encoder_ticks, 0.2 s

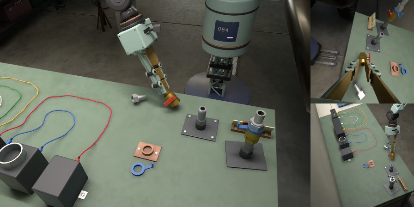R joints 26 45 109 50 40 19, 761 -172 89, 19 45 -87, 98 -2 21, 24. Torso joints 144. Base. Camera 1398 53 680, -65 -26 -71, -32 95 -6
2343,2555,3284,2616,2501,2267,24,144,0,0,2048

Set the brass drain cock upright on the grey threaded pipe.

2308,2520,3308,2590,2433,2243,1,144,0,0,2048
